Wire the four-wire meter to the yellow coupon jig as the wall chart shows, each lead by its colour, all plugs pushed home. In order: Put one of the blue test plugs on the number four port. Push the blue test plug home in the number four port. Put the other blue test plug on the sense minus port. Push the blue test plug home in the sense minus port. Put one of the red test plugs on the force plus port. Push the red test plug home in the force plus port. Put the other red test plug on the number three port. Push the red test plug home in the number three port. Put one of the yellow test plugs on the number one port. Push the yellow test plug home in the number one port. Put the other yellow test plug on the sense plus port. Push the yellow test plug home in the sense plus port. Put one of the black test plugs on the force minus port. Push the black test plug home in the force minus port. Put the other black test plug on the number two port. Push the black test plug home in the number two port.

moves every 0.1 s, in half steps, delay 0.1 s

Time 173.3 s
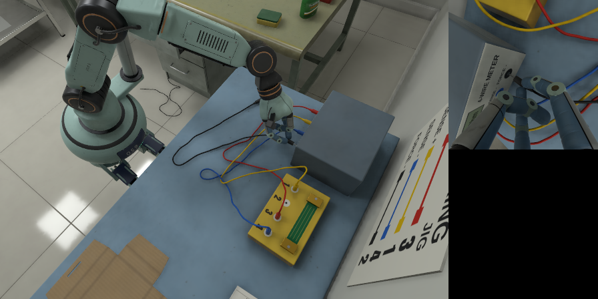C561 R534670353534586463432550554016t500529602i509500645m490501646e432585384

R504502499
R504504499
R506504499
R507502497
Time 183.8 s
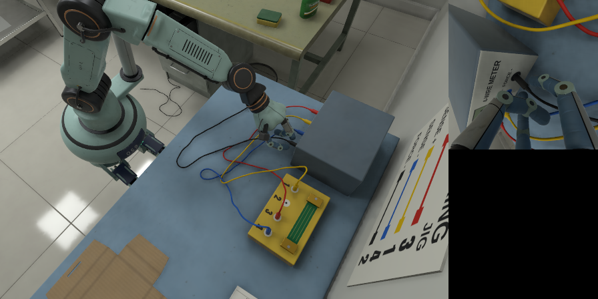C561 R537672351560573468444567548028t500528601i517509647m483509646e425581382

R498498502
R488490508
R476480515500496500500
R457468536494486501500
R442462557485476501500
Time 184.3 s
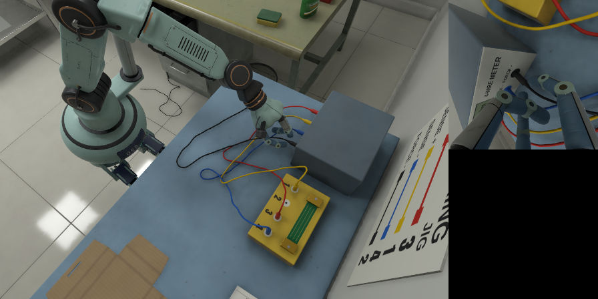C561 R534669353561573469444567548028t500528602i517509647m483509646e422579383

R440466575481466502500
R444476588479460503500
R451486583479462503500
R457490572481466502500
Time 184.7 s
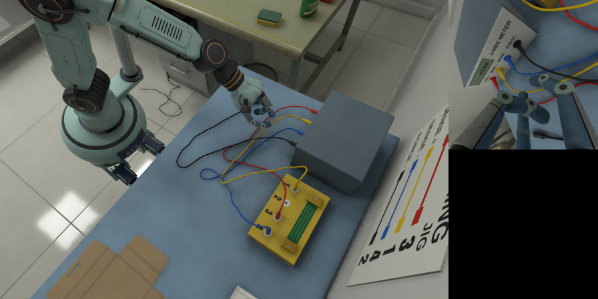C561 R522662368567570474434572524028t500528602i517509647m483509646e407572386

R473494549487474501500
R483496531493484503500
R493500513
R499502504500498500500
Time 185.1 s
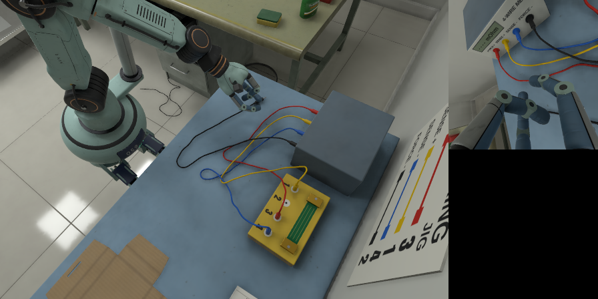C561 R515660380570568480431572503028t500528602i517509647m483509646e399570387

hold
hold
hold
R504498501500496498500
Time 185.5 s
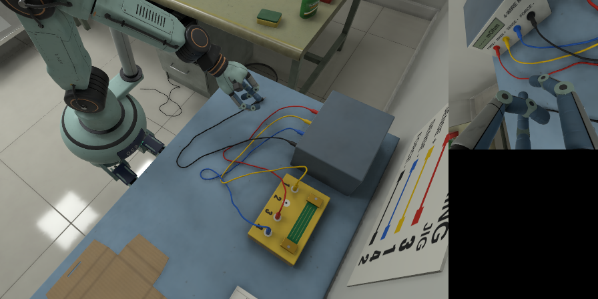C561 R515660381570568480431572502028t500528602i517509647m483509646e399570387

R513498505501488496500
R524498513501476494500
R526502522501464494500
R518510531503456497500
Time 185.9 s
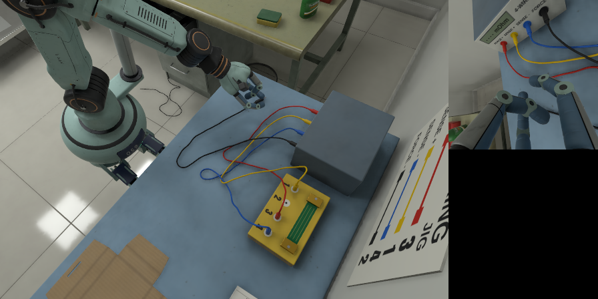C561 R519660383574566490433574493028t500528602i517509647m483510646e400570387

R500522535505450503500
R479532530505450513500
R460542524503452521500
R450544513503462523500
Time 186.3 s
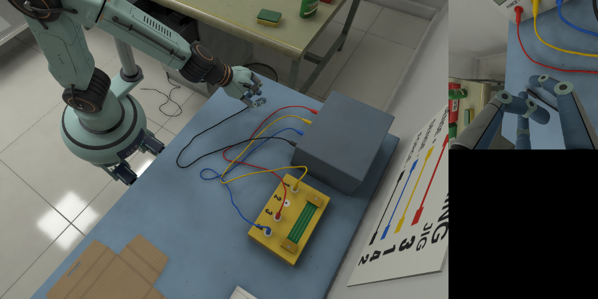C561 R517666391569570519435571471028t500528602i517509647m483509646e403571386

R452538506503472523500
R465526500502480519500
R484512498
hold
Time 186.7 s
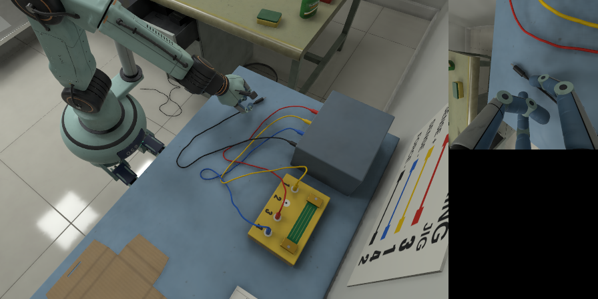C561 R507673393553579531432562460028t500528602i517509647m483509646e406572385

hold
hold
R515504507
R527508516
R533508520500498500500
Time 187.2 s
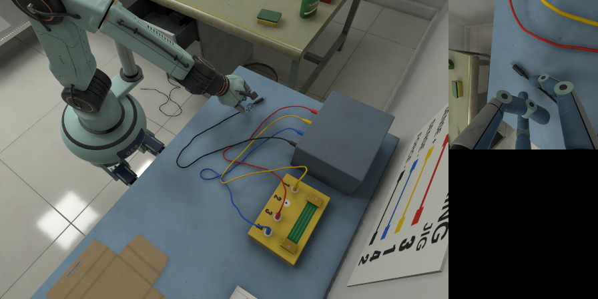C561 R508673393553579532432562460028t500528602i517509647m483509646e407572385

R531510517
R524518513
R513524507
R505516503
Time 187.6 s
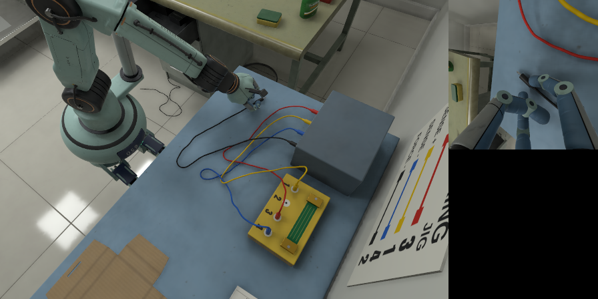C561 R515676397552579532433561459028t500528602i517509647m483509646e413575384

hold
R500500500
hold
Ri492496500m508495500
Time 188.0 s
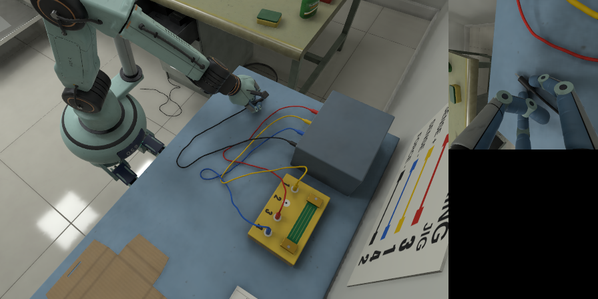C561 R515678397553579532433562459028t500528602i517509647m483509646e415575384

Ri491495500
Ri491495500m509495500
hold
Ri493497498m508497499
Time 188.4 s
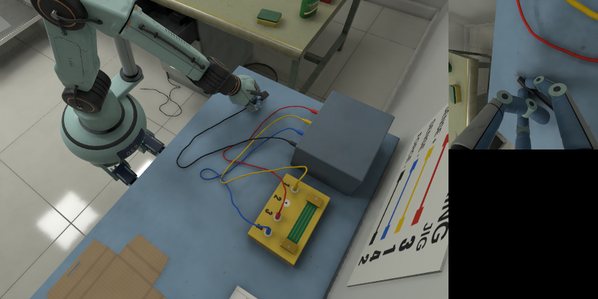C561 R516678397553579532433562459019t500528602i511506648m489505647e415576384

Ri490496496m510497498
Ri488497495m513497497
Rt500500499i487498494m514498494
Ri485499492m514499492
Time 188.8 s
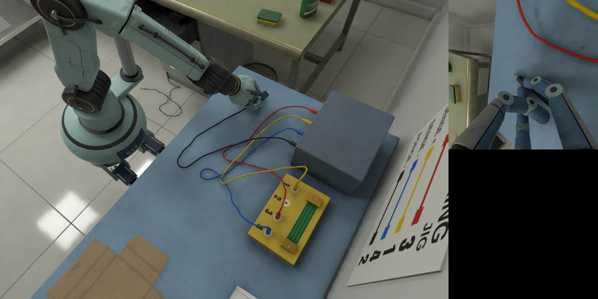C561 R515678397553579532433562459015t500528602i509503648m492503649e415575384

Ri484501492m511503495
hold
hold
hold
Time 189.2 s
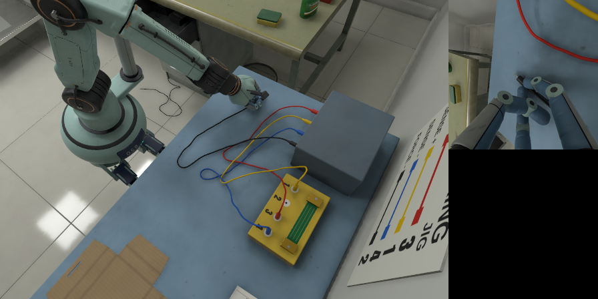C561 R516678397553579532433562459015t500528601i509504648m491504648e415575384

Rt500500501i492497494m507497495
Rt500500499i489496493m509496494
R500502500m509497494
Ri490498494m509499495
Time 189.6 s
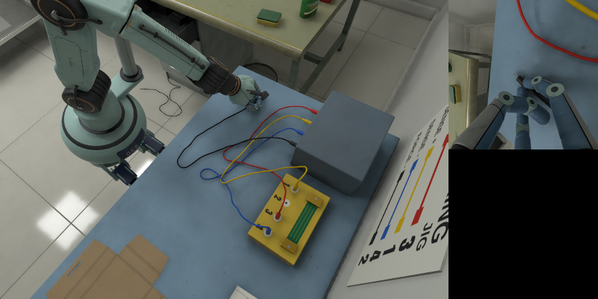C561 R515678397553579532433562459015t500528602i509502647m491502647e415576384

hold
Rm509499495
Rt500500501
hold
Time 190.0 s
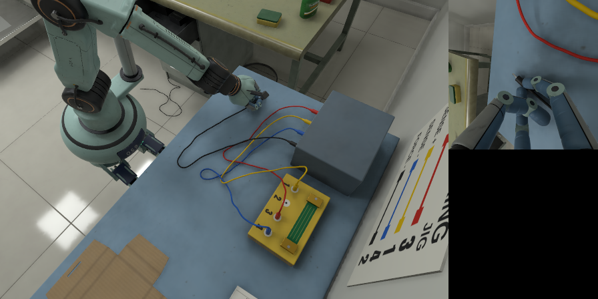C561 R516679397553579532433562459015t500528600i509502646m490502647e415576384

hold
R500482500
R501458496498498500500
R502428480488494497500
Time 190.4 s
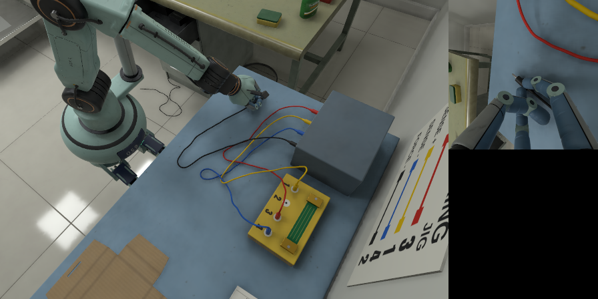C561 R516677397553579532433562459015t500528601i509502646m490502646e414575384

R507406461477488493500
R509394441467482491500
R510396428459478491500
R511400425451474491500
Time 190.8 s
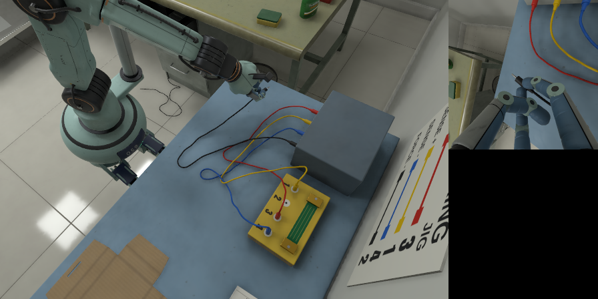C561 R517658389554581524440557444015t500528601i509502646m490502646e405572385

R513404425448472493500
R513410425446472494500
R511412423444470496500
R511418423445470498500
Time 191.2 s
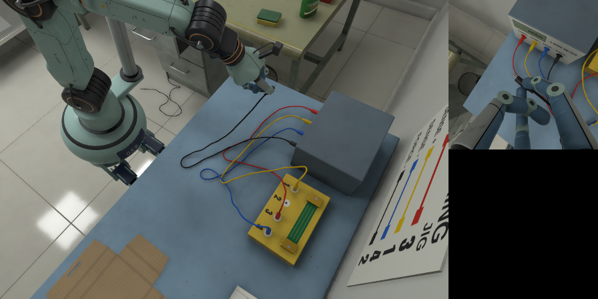C561 R519637371556583504457532416015t500528601i509502646m490502646e400570386

R512426421445472500500
R512436417444472502500
R514446411444472504500
R515470403443472506500
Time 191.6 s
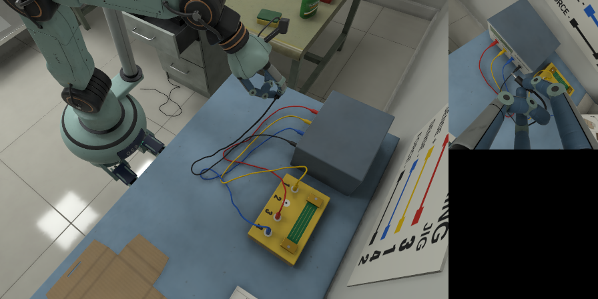C561 R521620353557580482478494403015t500528601i509502646m490502646e401571385

R517492397445474508500
R516520393444476512500
R515544397444476514500
R513570413447478515500
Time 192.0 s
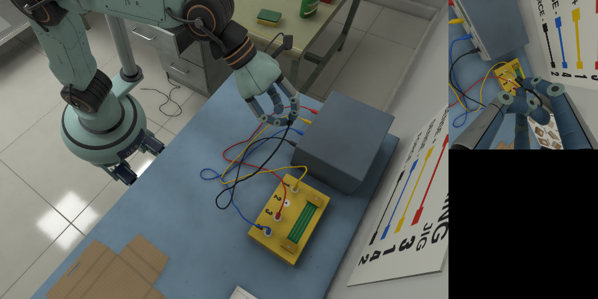C561 R524617330557572461499453412015t500528601i509502646m490501646e407573383

R509588430450480513500
R506588454461484512500
R503582470469488511500
R502570480475492509500
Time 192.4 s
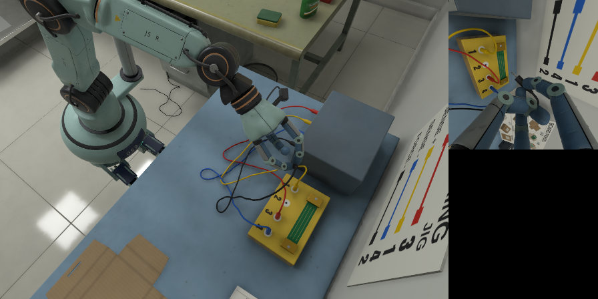C561 R526633313557562446518426435015t500528601i508503646m490501646e413575380

R503566486478492507500
R501562488480492508500
R500564490482494508500
R500560492484496507500
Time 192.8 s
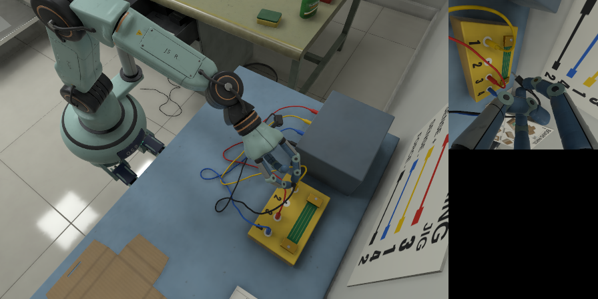C561 R526647309556556439527418450015t500528601i509502646m490501646e418578378

R501554496486496507500
R500540500491498504500
R500528502
R500516502
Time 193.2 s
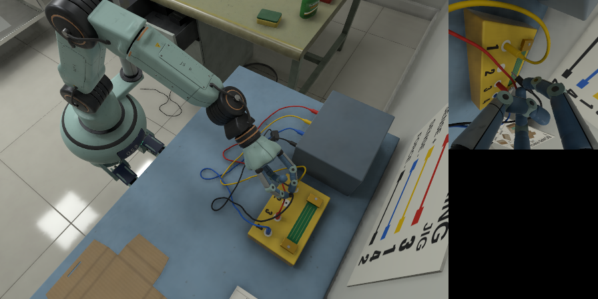C561 R527658308556552435532415459015t500528601i509502646m490501646e423581376

R500504500
hold
hold
R498508500485500503500
R496514501472500504500
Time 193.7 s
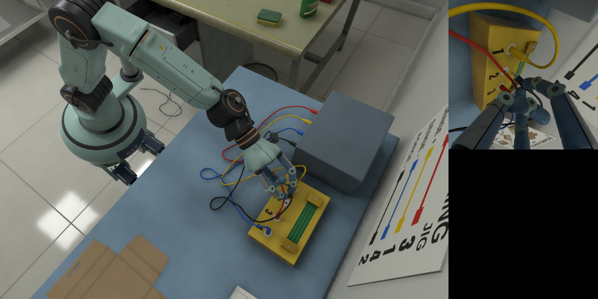C561 R526660308555552435532414459015t500528601i509502646m490501646e424582376

R495516503468500505500
R497514505469498503500
R499510504479498501500
hold
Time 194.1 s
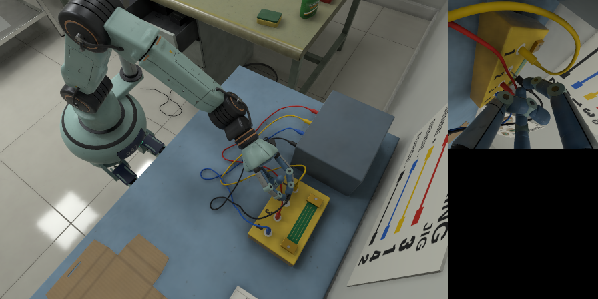C561 R525663308554538425535409479015t500528601i509502646m490501646e428584376

hold
hold
R500504498
R501506496
